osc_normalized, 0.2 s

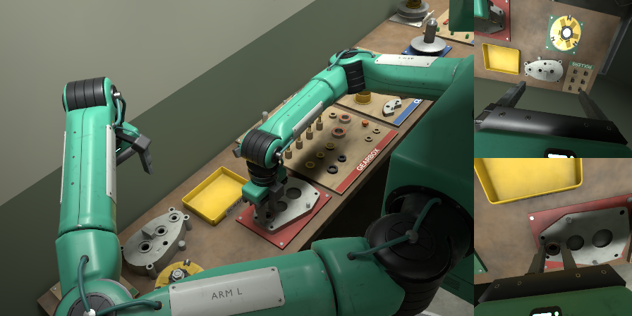R 454 92 36, -1 0 -100, -1 -100 0, 31. L 598 348 263, 1 -1 -100, 0 100 -1, 110. Base. Camera -32 628 880, 54 -51 -67, -75 -66 -10

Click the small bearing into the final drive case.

[-0.003, 0.000, -0.047, 0.000, 0.000, 0.000, 0.67, -0.003, 0.000, 0.002, 0.000, 0.000, 0.000, -1.00, 0.000, 0.000, 0.000]
